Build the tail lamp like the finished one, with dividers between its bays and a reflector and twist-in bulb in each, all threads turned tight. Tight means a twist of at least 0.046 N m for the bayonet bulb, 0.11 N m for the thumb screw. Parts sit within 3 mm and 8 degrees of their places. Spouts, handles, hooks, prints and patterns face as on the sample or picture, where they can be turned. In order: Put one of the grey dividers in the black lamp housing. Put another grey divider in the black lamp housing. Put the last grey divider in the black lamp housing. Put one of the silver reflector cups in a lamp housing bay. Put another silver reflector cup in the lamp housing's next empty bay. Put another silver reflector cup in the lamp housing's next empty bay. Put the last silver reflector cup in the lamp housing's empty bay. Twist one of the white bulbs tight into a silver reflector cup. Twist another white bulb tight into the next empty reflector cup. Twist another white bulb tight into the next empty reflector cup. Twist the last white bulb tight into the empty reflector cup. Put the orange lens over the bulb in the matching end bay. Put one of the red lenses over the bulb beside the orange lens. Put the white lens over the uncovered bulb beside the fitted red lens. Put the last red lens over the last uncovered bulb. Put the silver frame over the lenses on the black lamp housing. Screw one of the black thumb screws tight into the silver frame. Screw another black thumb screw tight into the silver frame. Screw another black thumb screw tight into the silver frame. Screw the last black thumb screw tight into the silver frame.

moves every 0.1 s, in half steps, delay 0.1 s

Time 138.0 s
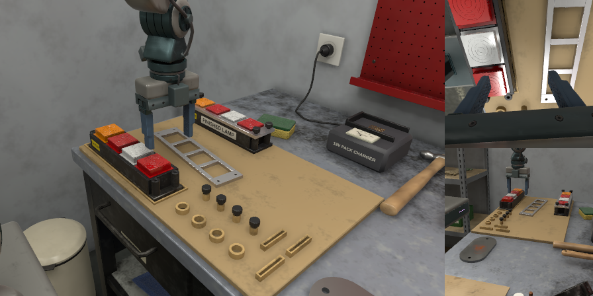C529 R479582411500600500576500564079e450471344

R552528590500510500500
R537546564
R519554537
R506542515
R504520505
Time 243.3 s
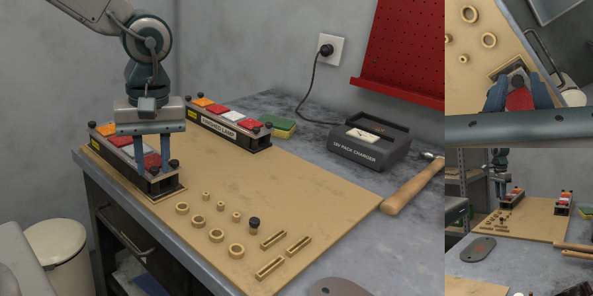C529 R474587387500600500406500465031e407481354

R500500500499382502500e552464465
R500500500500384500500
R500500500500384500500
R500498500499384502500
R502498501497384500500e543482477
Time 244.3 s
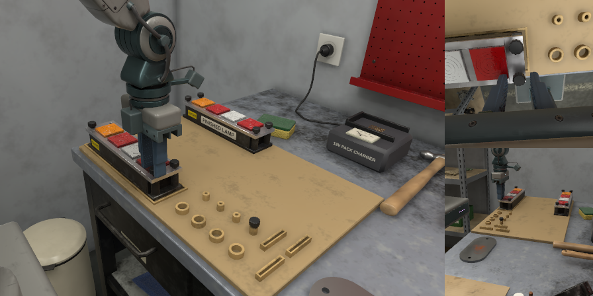C529 R474586387500600500575500434031e431468339

R501500498500384500500
R503500500499384502500
R500500500497384500500e516498495
R499500502498384499500
R497500500500384500500
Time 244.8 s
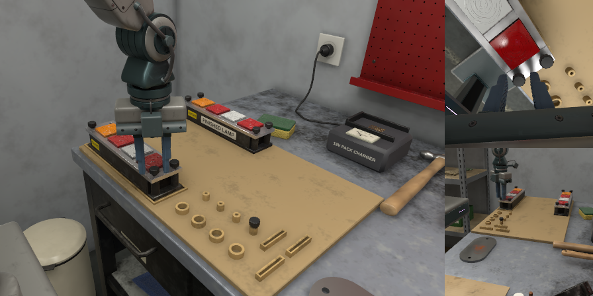C529 R474586387500600500595500530031e438466336

R500500500499384502500
R501502498499384502500
R500502500500384500500e510498497
R500500500500384500500
R500500500500384500500
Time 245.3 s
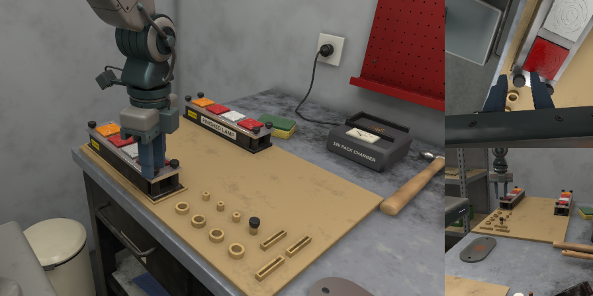C529 R474587387500600500514500599031e442466334

R500500500500384500500
R500500500500382500500
R500500500500390500500
R500500500500430500500
R500500500500472500500
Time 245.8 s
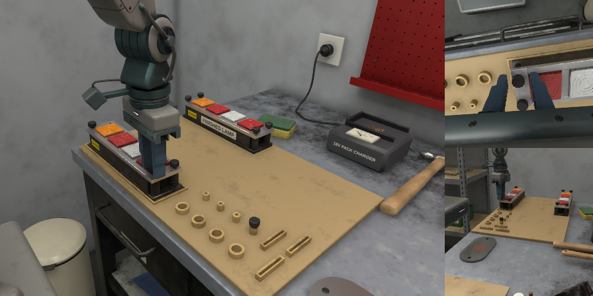C529 R474587387500600500430500572031e445465332

R500500500
R500500500500500500480
hold
hold
hold
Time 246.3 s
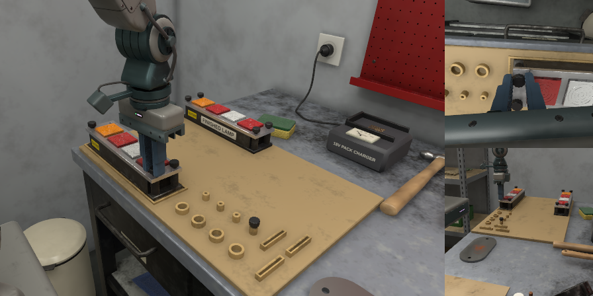C529 R474587387500600500422500562017e446465332

R500500500500508500500
R500500500500546500500
R500500500500588500490e486502509
R500500500500610500500
R500500500500616500500
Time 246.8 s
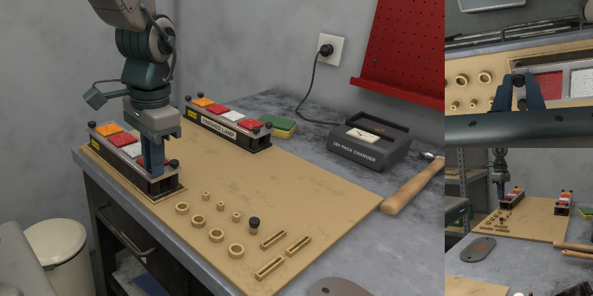C529 R474587387500600500444500583017e445465333

R500500500500618500500
R500500500501618498500
R500500500501616498500
R500500500503616500500e481504508
R500500500503616500500
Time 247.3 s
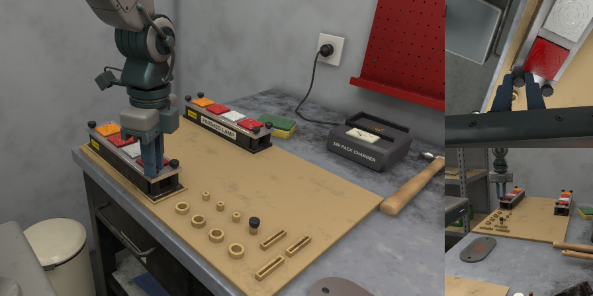C529 R474587387500600499551500586016e440466335

R501500498501616498500
R501500498501616498500
R501498498501618498500
R501498498501618498500e476504512
R501498498501616498500
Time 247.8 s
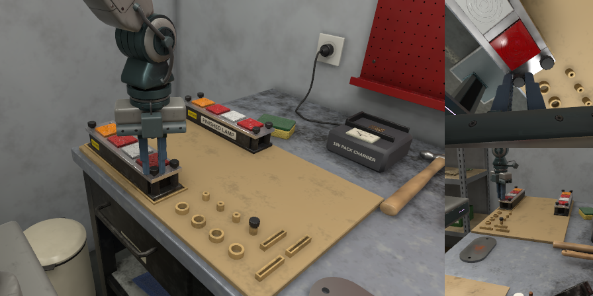C529 R474587387500600500599500511016e437467337

R501498498501616498500
R501498498501616498500e470508512
R501498498501616498500
R501498498501616498500
R501498498501618498500e456516522
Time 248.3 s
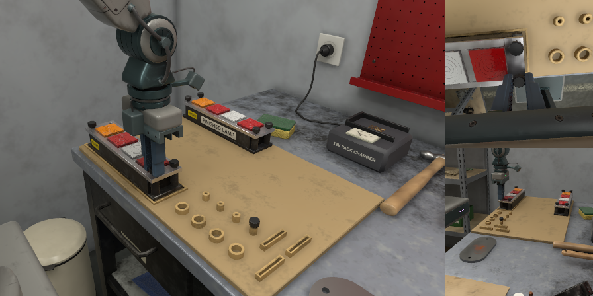C529 R474587387500600500561500421016e430468340

R501498498501618498500
R501498498501616498500
R501498498501616498500
R501498498501616498500e443532535
R500498500500616497500
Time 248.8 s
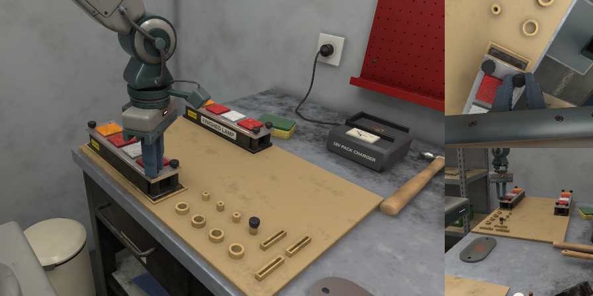C529 R474587387499600500463500407016e419473347

R500498500500616497500
R501498498501616498500
R501498498501616498500
R501496498501610498500
R503496500500572497500
